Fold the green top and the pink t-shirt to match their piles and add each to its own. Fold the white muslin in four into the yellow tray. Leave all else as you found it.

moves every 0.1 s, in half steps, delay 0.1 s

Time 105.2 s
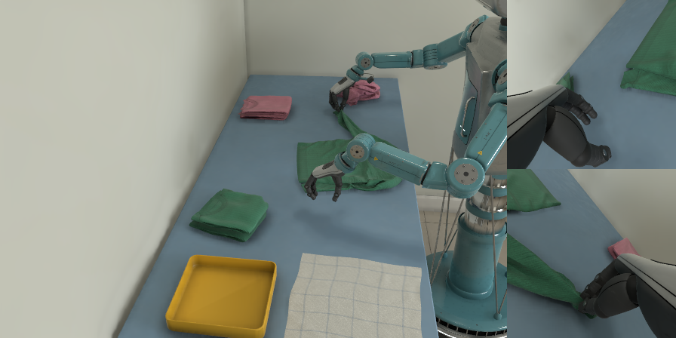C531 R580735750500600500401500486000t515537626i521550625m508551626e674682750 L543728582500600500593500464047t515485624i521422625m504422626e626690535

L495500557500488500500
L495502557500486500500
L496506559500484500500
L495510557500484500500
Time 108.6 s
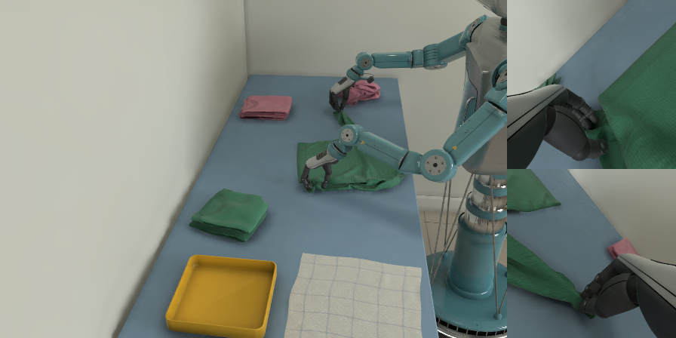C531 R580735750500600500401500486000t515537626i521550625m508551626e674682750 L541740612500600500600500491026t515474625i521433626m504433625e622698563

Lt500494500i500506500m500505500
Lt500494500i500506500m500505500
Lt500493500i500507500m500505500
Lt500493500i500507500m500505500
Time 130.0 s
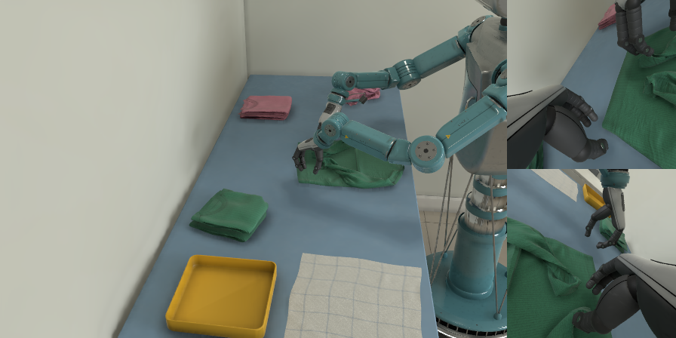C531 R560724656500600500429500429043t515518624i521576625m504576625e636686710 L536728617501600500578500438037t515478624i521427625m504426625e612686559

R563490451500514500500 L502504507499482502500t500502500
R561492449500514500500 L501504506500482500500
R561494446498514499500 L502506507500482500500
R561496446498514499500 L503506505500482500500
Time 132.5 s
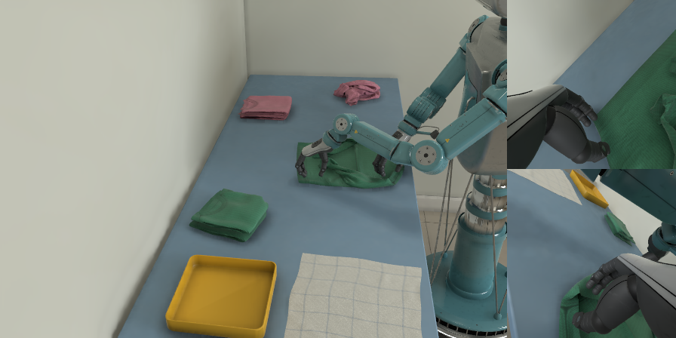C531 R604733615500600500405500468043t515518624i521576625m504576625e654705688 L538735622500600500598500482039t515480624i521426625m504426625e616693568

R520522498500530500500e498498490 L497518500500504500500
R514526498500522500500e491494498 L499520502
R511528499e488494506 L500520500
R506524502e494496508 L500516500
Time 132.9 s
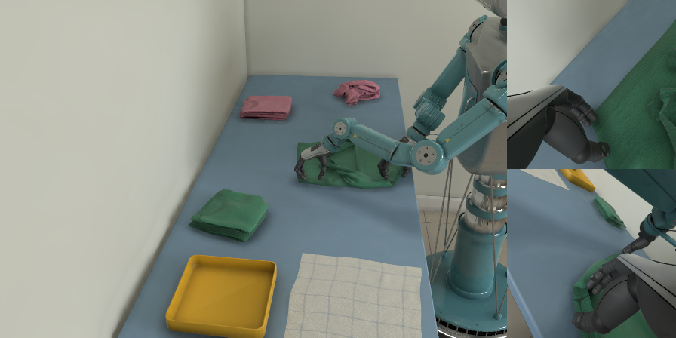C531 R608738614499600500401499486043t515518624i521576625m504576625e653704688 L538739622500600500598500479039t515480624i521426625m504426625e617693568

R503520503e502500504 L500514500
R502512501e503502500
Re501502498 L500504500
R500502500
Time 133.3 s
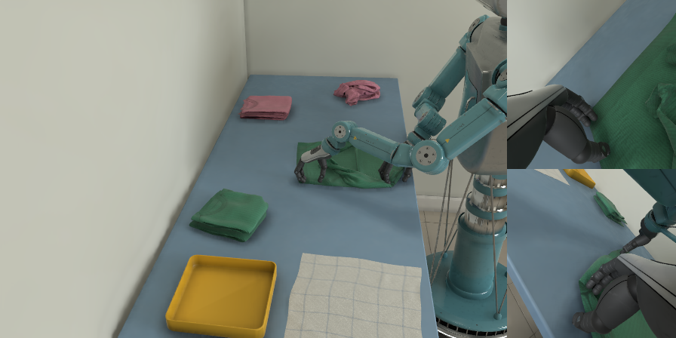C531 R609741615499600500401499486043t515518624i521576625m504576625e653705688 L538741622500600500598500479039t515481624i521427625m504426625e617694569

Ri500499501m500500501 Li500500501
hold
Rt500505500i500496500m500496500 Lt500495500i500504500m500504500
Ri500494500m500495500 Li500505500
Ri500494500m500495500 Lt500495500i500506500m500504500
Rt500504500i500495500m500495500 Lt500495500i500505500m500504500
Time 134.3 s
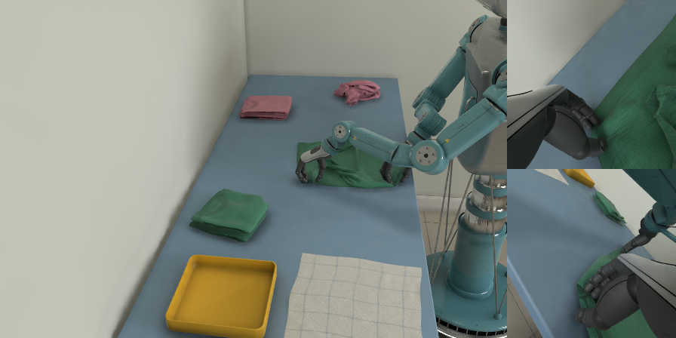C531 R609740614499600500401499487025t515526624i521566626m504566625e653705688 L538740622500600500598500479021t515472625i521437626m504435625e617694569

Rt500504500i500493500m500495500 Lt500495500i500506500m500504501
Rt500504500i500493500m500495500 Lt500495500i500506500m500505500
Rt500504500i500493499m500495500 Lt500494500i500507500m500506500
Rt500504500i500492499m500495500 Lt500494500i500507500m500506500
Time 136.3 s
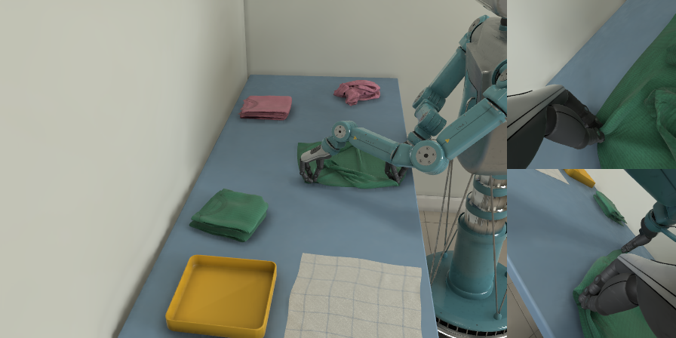C531 R609740614500600500401500486000t513545624i521546624m503549626e653705688 L538740622500600500598500479000t516462625i522450626m505452624e617694569

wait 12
R500496503498500499500 L497498500
R500488503 L496490502
R503480503497500500500 L495480503497498500500
R504474501497500500500 L493472505497496500500
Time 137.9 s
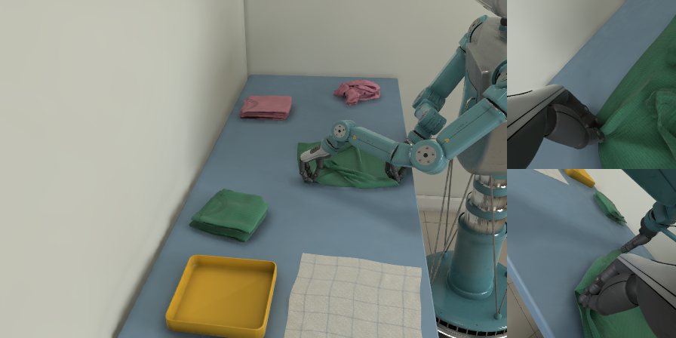C531 R609739615500600500401500486000t513546623i521546624m503549626e653705688 L537739622500600499598500479000t516462625i522450626m505452624e616693569

R505474504497500500500t507531483 L493472505497496500500
R505474504497500500500 L493474505497498500500
R505476504 L495476503497498500500
R503482503498500499500 L495480503497498500500
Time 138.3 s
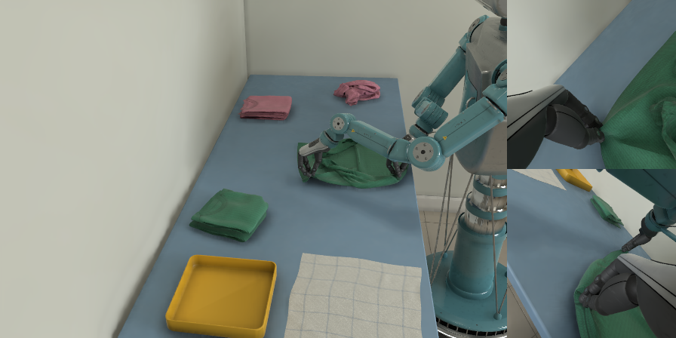C531 R610733615500600497401499486000t513546623i521546624m503549626e652704689 L536734623500600497598500482000t516462625i522450626m505452624e614691571

R502490501 L496490502
hold
hold
hold
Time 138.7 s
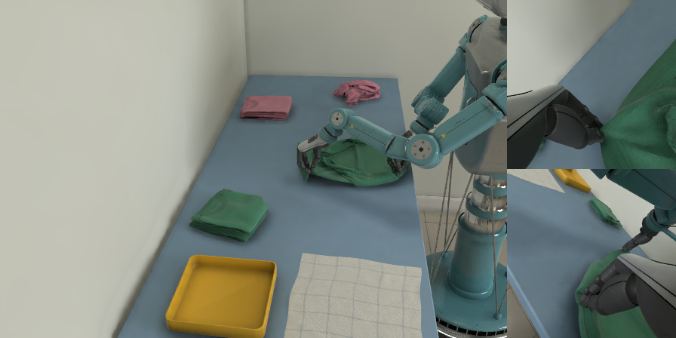C531 R610732616500600497401500486000t513546623i521546624m503549626e652704689 L536732623500600496598500482000t516462625i522450626m505452624e614690571

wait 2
R501494506496498499500 L502494504499498502500
R501490511494498498500 L502490510496498502500
R503486518493498497500 L501486518492498501500
R504484524489498494500e501498534 L500486523489496501500
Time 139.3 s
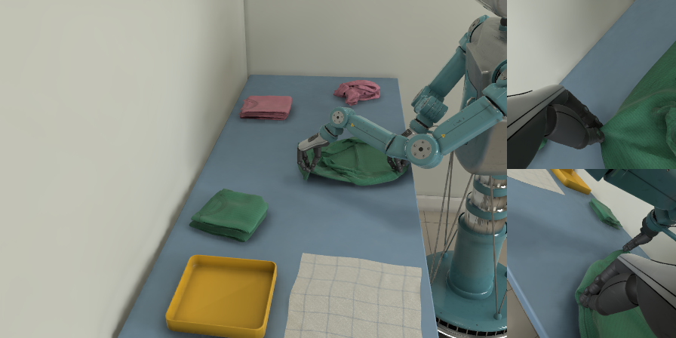C531 R611730617501600494401500485000t513546623i521546624m503549626e653704692 L536730624499600494599500483000t516462625i522450626m505452624e613689574

R503484531487498494500 L502486530487494503500
R502488535484496495500 L501490534487494503500
R505496538482496493500 L501496537486494502500
R504504539481496492500 L501504537483496502500
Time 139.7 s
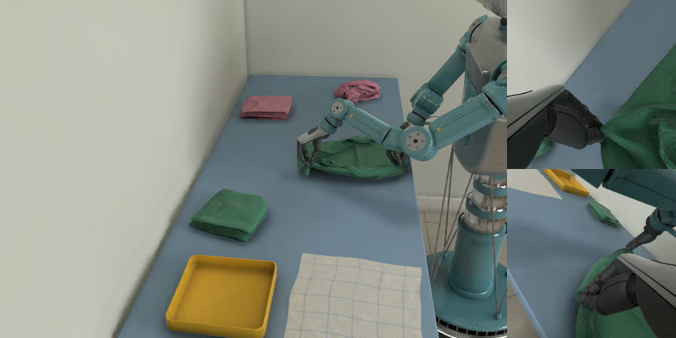C531 R612727624506598482402503482000t513546623i521546624m503549626e655705702 L536728631498599484599500488000t516462625i522450626m505452624e611686583

R503510538481498492500 L503512538483496502500
R503516538481498495500 L501516537483496502500e493468553
R502520535479498494500 L504520534483496502500e493464551
R502524532479498494500 L502522530485498503500e499464553
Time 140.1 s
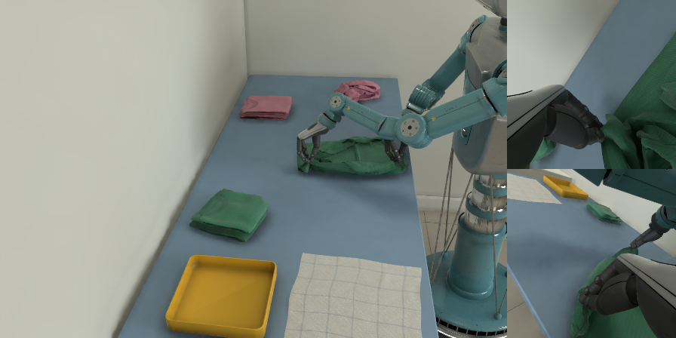C531 R613730631511594469402505480000t513546623i521546624m502549627e663705715 L536731638498596472600500491000t516462625i522450626m505452624e610679594

R501524527481500492500 L503524525487500503500e506468553
R502526522482502493500 L502526520489500501500e509468553
R502524514485502496500 L501524511493500499500e510476549
R500518510490500497500 L499518507494500501500e511480540
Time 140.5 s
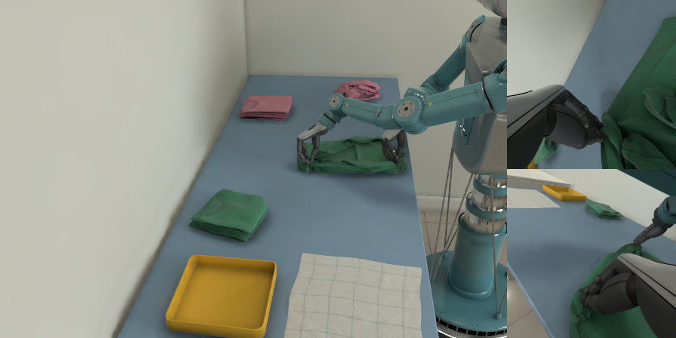C531 R613734635515590458402507480000t513546623i521546624m502549627e669705722 L537735642497593464600500491000t516462625i522450626m505452624e612673605

R501510506
hold
L500502500
hold
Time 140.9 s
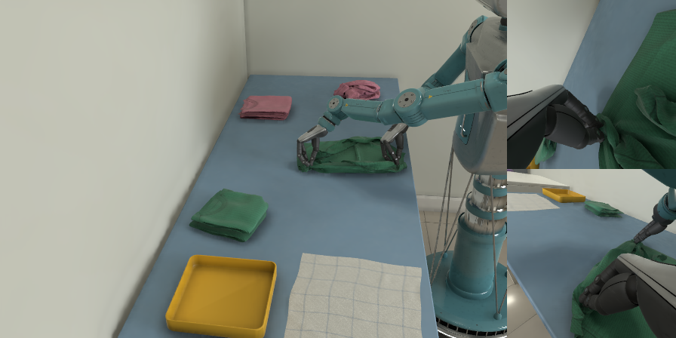C531 R613736636516588455402507479000t513546623i521546624m502549627e670704723 L537737642496593463600500491000t516462625i522450626m505452624e613672608

hold
hold
hold
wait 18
R499494494504500501500 L498494496503500500500
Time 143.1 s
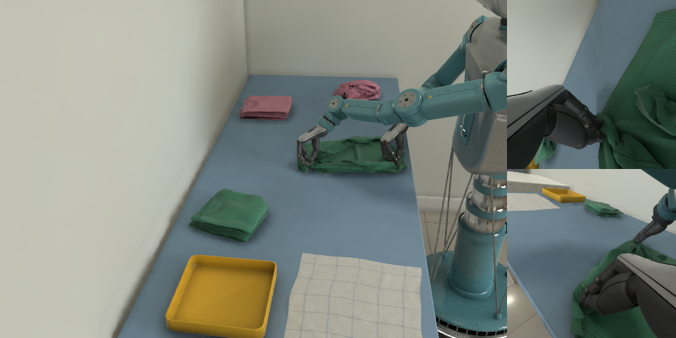C531 R613736636516588456402507479000t513547623i521546624m502549627e670704723 L537737643496593463600500491000t516462625i522450626m505452624e613672608

R502488488509500502500 L496488492506500499500
R502484481513502503500 L494484485511500499500
R502482478515502504500 L494480482514502498500e475510436
R501478473521502506500 L494478475515502497500e475510429
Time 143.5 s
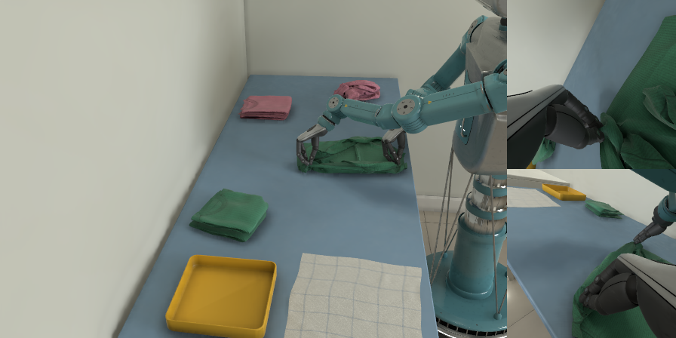C531 R613733633513592463402506481000t513547623i521546624m502549627e667705718 L536734640497595469600500490000t516462625i522450626m505452624e609675598

R504480467525502507500 L493480471518502497500e481512428
R503488461525502504500 L492488468520502498500
R503498461523502503500 L492496465520504498500
R503504461522502502500 L492504465517506498500
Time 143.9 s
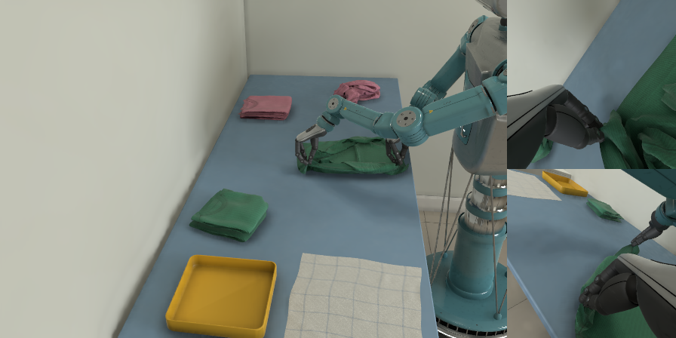C531 R614731626509597479402506483000t513547623i521545624m502549627e659706706 L535731634498598482599500488000t516462625i522450626m505452624e606678583

R504506463519502502500 L492506465514508498500
R504510463519502502500t507530483 L492510465514508498500
R502512463517502501500 L492512465515506497500
R500516464516502500500e482492452 L492516468513506497500
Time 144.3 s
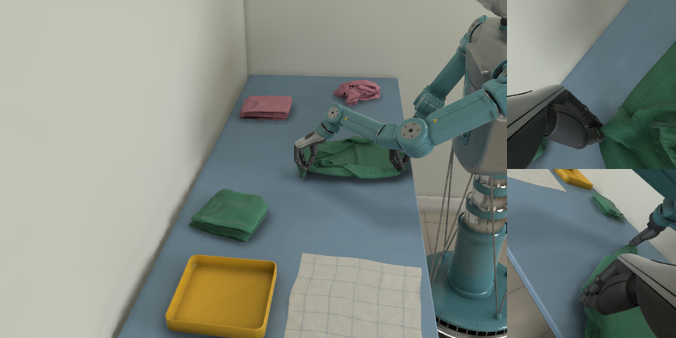C531 R614733618508599493401507486000t513547623i521545624m502549627e655706694 L533734627499600494598500483000t516462625i522450626m505452624e607681572

R502520468513500497500e486492460 L493518471510504498500
R501522473508500496500e488492470 L493522477506504499500
R501522480507500498500e486490479 L494520479506504499500
R500518484506500499500e486490486 L495518483
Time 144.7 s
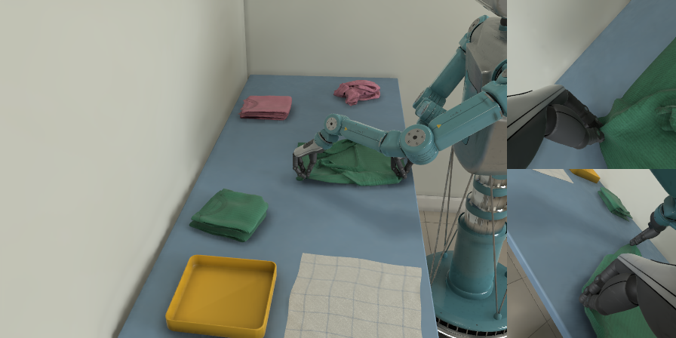C531 R614737614509600500401509486000t512547623i521545624m502549627e652704687 L532737623500600498598500480000t516462625i522450626m505452624e608682567

R499514489504500498500e486492492 L497514487503502500500
R501508493e493494497 L499508494
L498502499
hold
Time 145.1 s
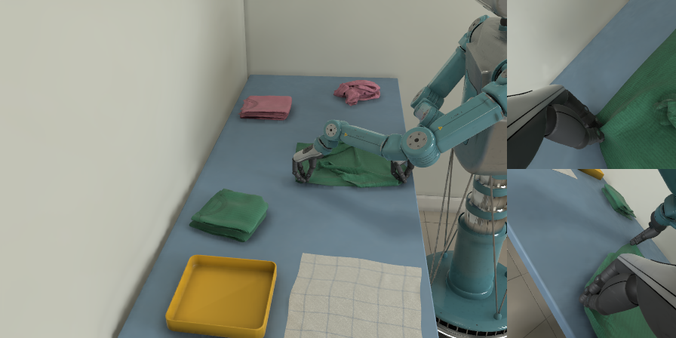C531 R614739612510599502401510487000t512547623i521545624m502549627e650703685 L532739621500600500598500479000t516462625i522450626m505452624e609683566

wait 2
R503500500
R506500499t506522488i498487493m502491493e491494505
R507500498t504498498i500506500m501509499e485490506
R506500499t503480502i501524502m501521501e486490504
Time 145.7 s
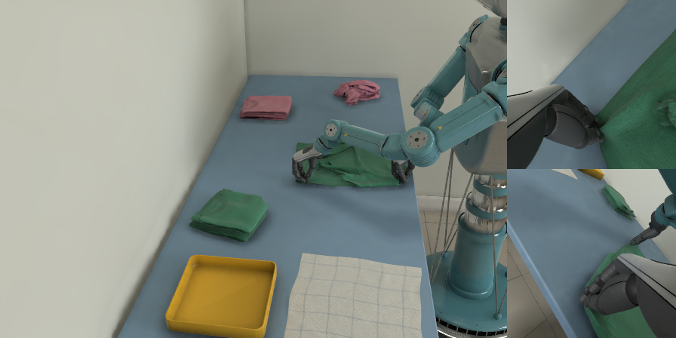C531 R615739612510599502401510486000t512548622i521547624m502550626e649702686 L532739621500600500598500479000t516462625i522450626m505452624e609683566

R506500499t504474503i501525502m502524500e489492504
R506498499t503474502i500519501e489492504
R506498499i499512499m501509498e489492504
R506500499t500493500i499506499m500504500e489492504
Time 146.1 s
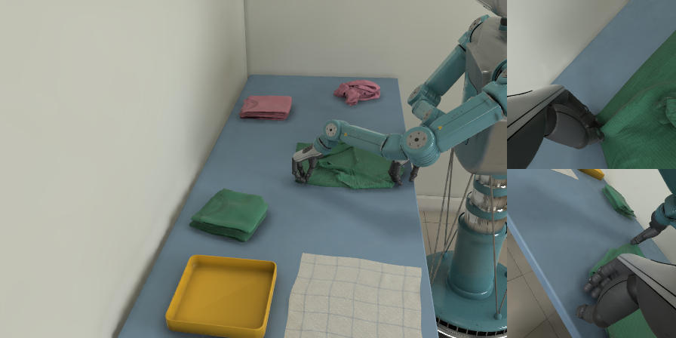C531 R617739612510599501401510486038t515520624i521572626m504574625e647700687 L531739621500600500598500479000t516461625i522450626m505452624e608683566

R506500499m500502500
R506500499
R506498499
R506498499
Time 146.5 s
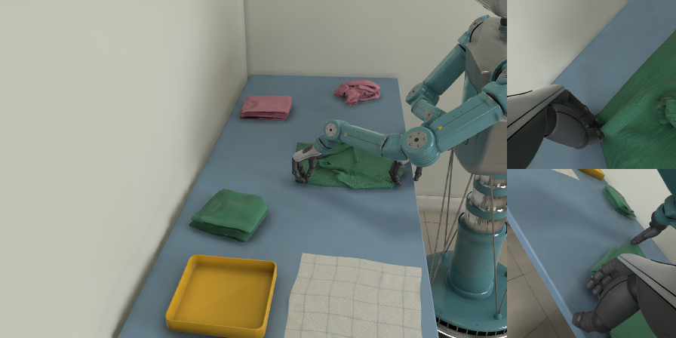C531 R618739612510599501401510487043t515518625i521576625m504576625e646700687 L531739621500600500598500479000t516461625i522450626m505452624e608683566

hold
hold
hold
R499490502500500497500e492492501
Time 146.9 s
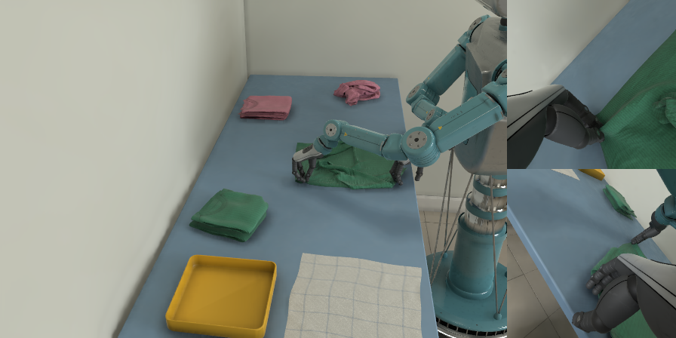C531 R618739612510599501401510487043t515518625i521576625m504576625e646700687 L531739621500600500598500479000t516461625i522450626m505452624e608683566

R497480503501502496500e480484502
R497470507501502496500e471476505
R497466513501504493500e467470509
R496468525502504491500e469470519
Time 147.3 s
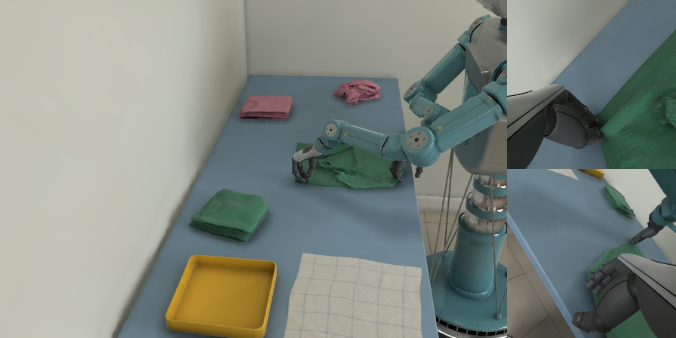C531 R618734613513599502402513488043t515518625i521576625m504576625e641695688 L531739621500600500598500479000t516461625i522450626m505452624e608683566

R494474536502506491500e482480529
R495486550501506493500e495492542
R498492560499506494500
R500496564501504496500
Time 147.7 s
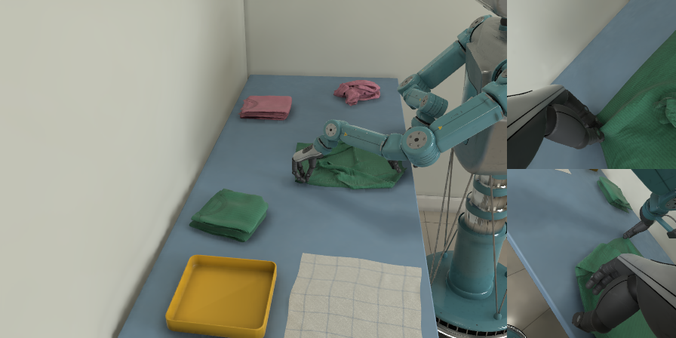C531 R617730621518598501402518492043t515518625i521576625m504576625e639693696 L531739621500600500598500479000t516461625i522450626m505452624e609683566

R501498562
R501500562501504498500
R503500564500504497500
R504500565501504496500
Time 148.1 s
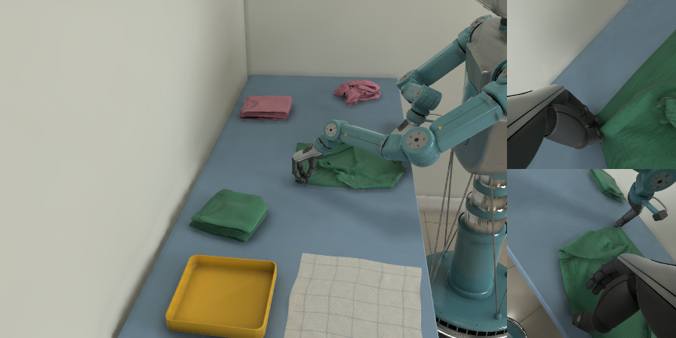C531 R617729634520598501402520494043t515518625i521576625m504576625e642693708 L531739621500600500598500479000t516461625i522450626m505452624e609683566

R504500562501504496500e515490558
R504500562e516488559
R504500562500504497500e522488559
R507504565e530490558
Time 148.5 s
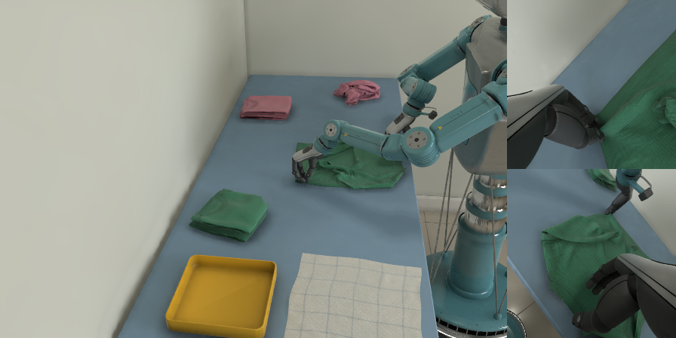C531 R618729648522597500403522497043t515518625i521576625m504576625e646691721 L531739621500600500598500479000t516461625i522450626m505452624e608683566

R508506563501504498500e532488556 L500500500
R507508562501504498500e531486554
R506510559500506497500e533486552
R506514556500506497500
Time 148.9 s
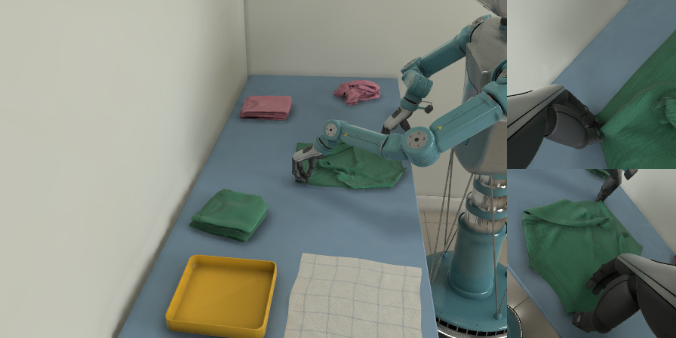C531 R620730661524597500403524500043t515518625i521576625m504576625e653688733 L531739621500600500598500479000t516461625i522450626m505452624e609683566

R507516549500504497500
R505524535501504498500
R502530520501504498500
R501530508
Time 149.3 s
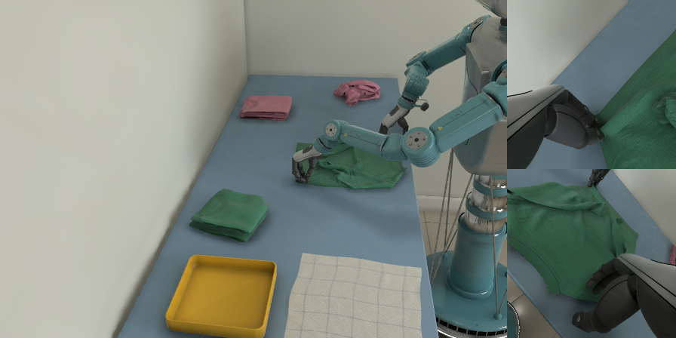C531 R621735670525597499403525503043t515518625i521576625m504576625e659687739 L531739621500600500598500479000t516461625i522450626m505452624e608683566

R500526503
R500516500
hold
hold
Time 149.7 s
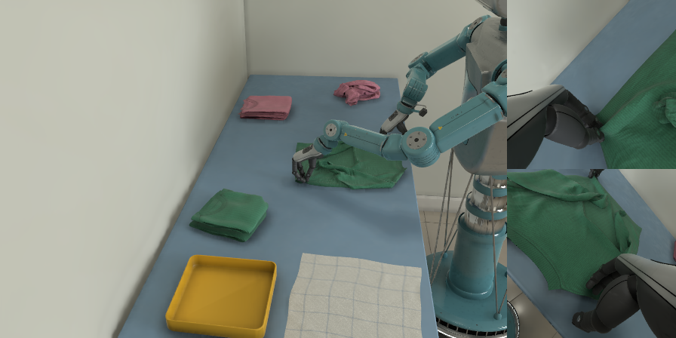C531 R621739670526597499403526504043t515518625i521576625m504575625e660688738 L531739621500600500598500479000t516461625i522450626m505452624e608683566

hold
R506502499
R513502500
R520500501
R523500500
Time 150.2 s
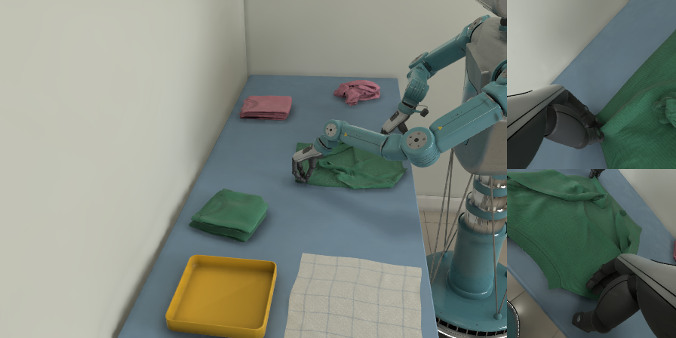C531 R623739670525597499403525504043t515518625i521576625m504576625e662688739 L531739621500600500598500479000t516461625i522450626m505452624e608683566

R524500499
R524500502i501500501
R524502502
R524502502
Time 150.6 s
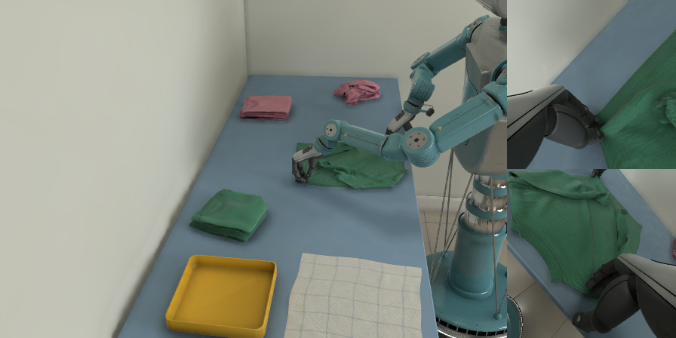C531 R629739670525597499403525504044t515518625i522577626m504576625e664689740 L531739621500600500598500479000t516461625i522450626m505452624e608683566

R521502499i500499500
R517502501
R511502499i499498499
R506502499
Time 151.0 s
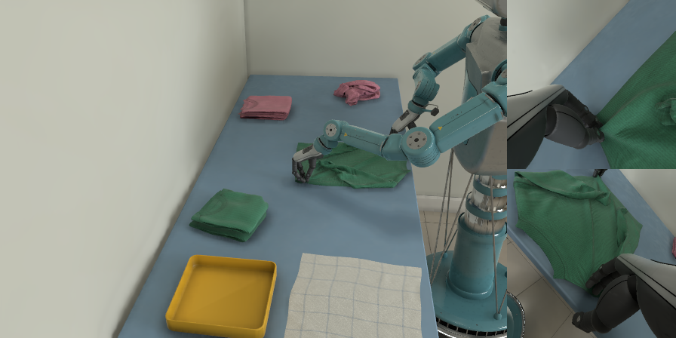C531 R632739670525597499403525504043t515518625i521576626m504576625e666690740 L531739621500600500598500479000t516461625i522450626m505452624e608683566

Ri499498499
hold
Ri500499500
R499498502t500499500i500501500m500501500 Lt504466484i496521490m500506496
R499492502 L498502499t501487494i498503498m499493500
R497488500 L497504500t500511499i500481501m499481501
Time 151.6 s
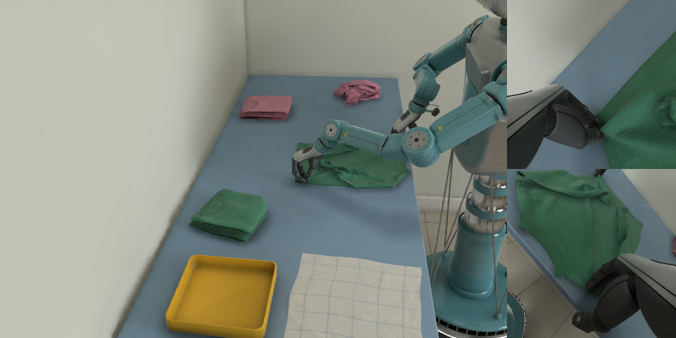C531 R632739671526597499403526504043t515518625i521575625m504576625e666689741 L531739621500600500598500479000t516461625i522450626m505451624e608683566

R497486500e489490501 Lt500521499i500476499m499477501
R496484499i500501500 L497502500t501525500i499475498m500482500
R494484501 L497504500t500515500i499487499m500488500
R494486501 Lt500505500i499496500
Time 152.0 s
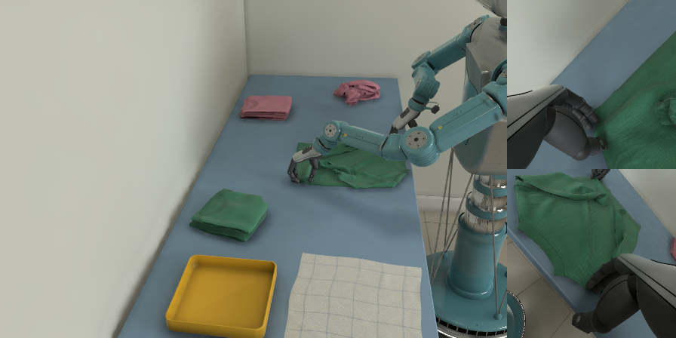C531 R631736671526597499403526504045t515517625i521576625m504576625e664688741 L531740621500600500598500479039t516481624i521425625m504428625e608683567

R493486502 L499502502
R492486501 L497500500m500499500
R490486500
R489486501 L497500500
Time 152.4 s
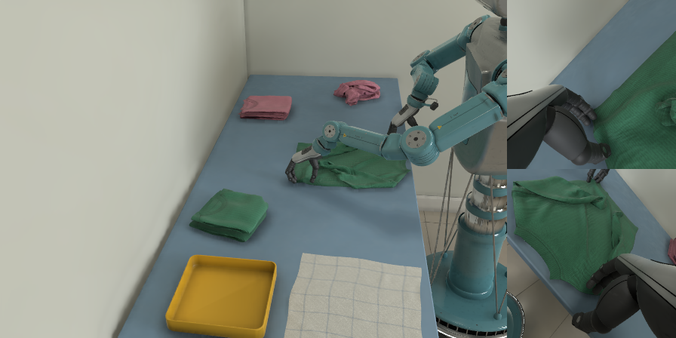C531 R629732671526597499403526504045t515517625i521577625m504576625e662687741 L530740621500600500598500479044t516483624i521424625m504424625e608683568

R487486503
R490488502 L499500502
hold
hold
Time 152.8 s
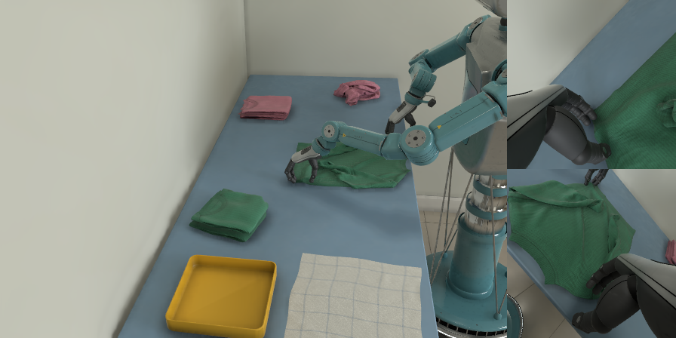C531 R628730671526597499403526504045t515517625i521577625m504576625e661686741 L530740621500600500598500479044t516483624i521424625m504424625e608683568

hold
R488494498 L498492499
R477486494500498503500 L500484497500502500500
R466480491501496506500 L501478496500504500500
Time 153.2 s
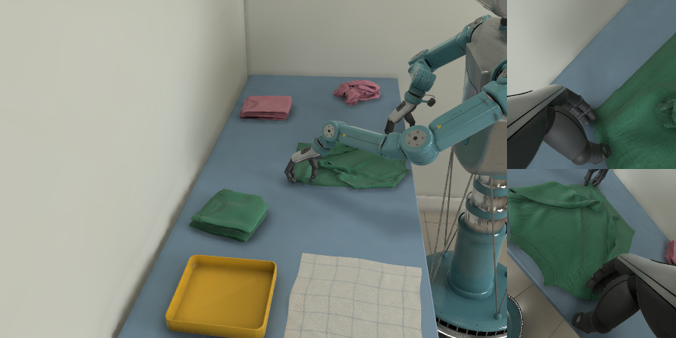C531 R626729671525597499403525504045t515517625i521577625m504576625e659686740 L530739621500600500598500479044t516483624i521424625m504424625e608682567

R460476489499496507500 L502476494500504500500
R450474485500498510500 L499472492500504500500
R441476481500498510500 L500470490500506500500
R434484477500496510500 L503472487500512500500
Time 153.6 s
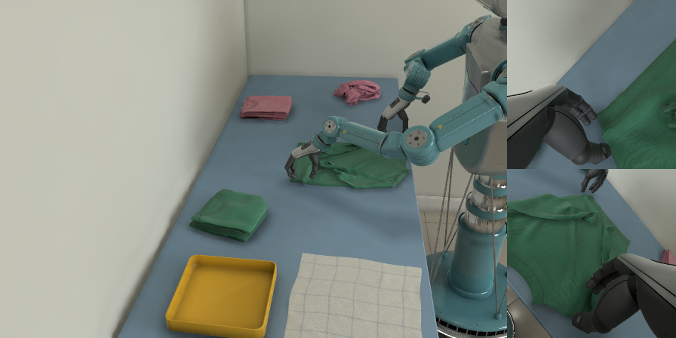C531 R615724668519598500402519501045t515517625i521577625m504576625e653684736 L530733620500600500597500475044t516483624i521424625m504424625e607681564

R429490474501496508500 L505474481500516500500
R427494472501498508500e461490469 L508478478501518498500
R429496471499498507500 L509482476501520498500
R430498469499498507500 L511484473500520500500
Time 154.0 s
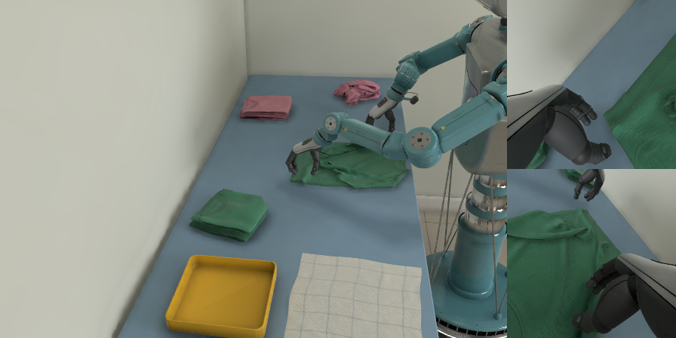C531 R602722663514599500401514499045t515517625i521577625m504577625e645683730 L531729616500600500594500465044t516483624i521424625m504424625e608679557

R428498468498498509500 L513486472500520500500
R428496468500498510500 L514486470500520500500
R431498468501498508500 L515488469500520500500
R431498468499498507500 L516488467501522498500
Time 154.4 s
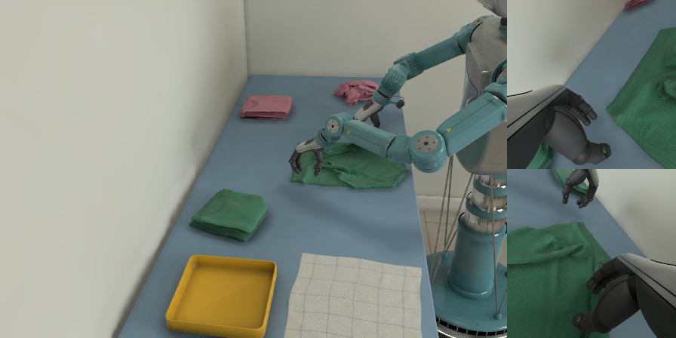C531 R586722656509600501400509498045t515517625i521577625m504577625e638682721 L534726610499600500587500451044t516483624i521424625m504424625e609678548

R428500468498498509500 L515490466501522498500
R430506469499496507500e471486459 L514490467500526500500
R433510469499496507500 L512492469500528500500
R437518473498496506500 L512492469498530499500
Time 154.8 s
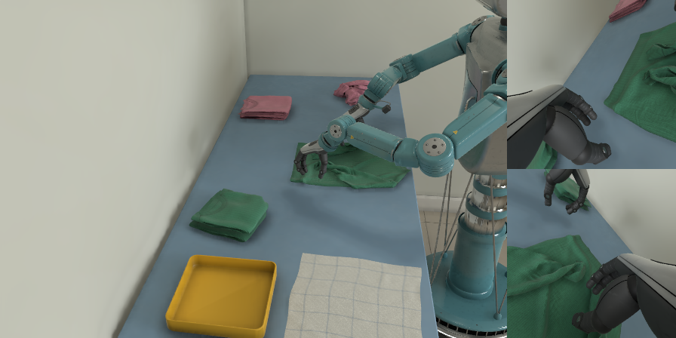C531 R572722650505600501400505495045t515517625i521577625m504577625e632679712 L537723603499600500577501437044t516483624i521424625m504424625e612676541

R442522474499496504500 L512492469498528499500
R449524477501496506500 L511492473501524498500
R457522480 L509496476501522498500
R466520485499498504500 L508498481500518500500
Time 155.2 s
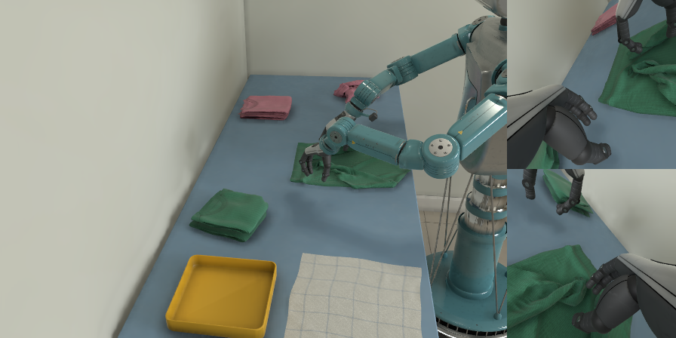C531 R560727644502600501400502493045t515517625i521577625m504577625e629678702 L540722597500600500564500423044t516483624i521424625m504424625e613675537

R472516487 L505498484500514500500
R485510493
R494504498
hold
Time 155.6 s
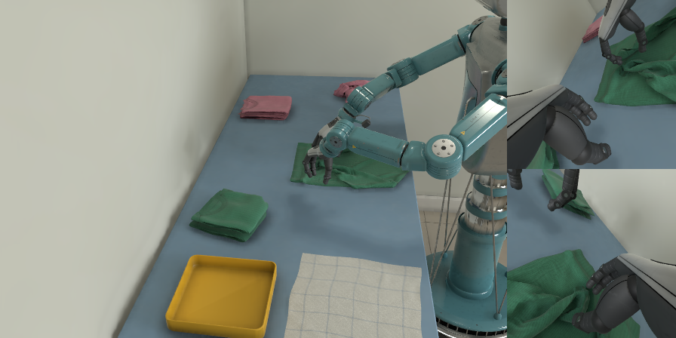C531 R555730642500600500400500492045t515517625i521577625m504577625e629678699 L541722594500600500557500418044t516483624i521424625m504424625e613674536

L500498500
R500500500500498500500
L500500500
hold
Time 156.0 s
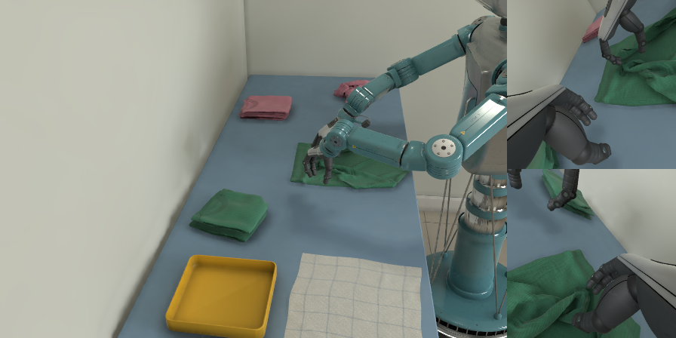C531 R555730642500600500400500491045t515517625i521577625m504577625e629678699 L541721594500600500557500418044t516483624i521424625m504424625e613674536

hold
R496506499500510500500
R491512498500518500500
R490520497500524500500
